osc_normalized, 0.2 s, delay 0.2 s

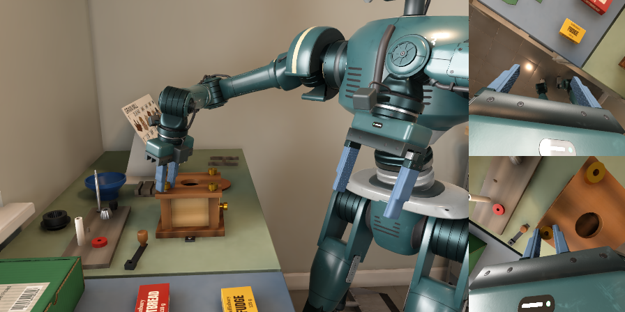R 402 -386 134, 4 -23 -97, -98 -19 0, 25. L 351 93 232, 30 -11 -95, -34 -94 0, 102. Base. Camera 845 333 444, -66 -70 -28, -73 68 0

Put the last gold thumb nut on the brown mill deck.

[0.010, 0.000, 0.015, 0.004, 0.000, -0.506, 0.72, 0.000, 0.000, 0.000, 0.000, 0.000, 0.000, -0.85, 0.000, 0.000, 0.000]
